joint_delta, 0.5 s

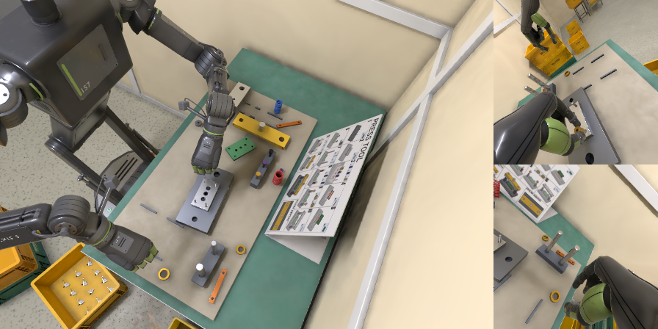R joints 64 78 -63 120 63 -65 40, 460 -329 176, 0 0 -100, 100 8 0, 14, tips 15 26 125, 15 67 125, 6 43 74, -10 41 66, -21 39 60. L joints 51 17 -51 96 68 -81 -23, 449 -30 114, -1 0 -100, -13 99 0, 1, tips 16 -36 124, 16 -59 125, 7 -45 65, -10 -42 58, -22 -41 53. Torso joints 474. Base. Camera 719 -380 972, -16 44 -88, 89 46 7

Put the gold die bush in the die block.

R500500500501500499501499t500499500i500499500m500500500l500500500 L538395471348477540451499t501491497i502509497m500500498r500499498l500500499 B500500500
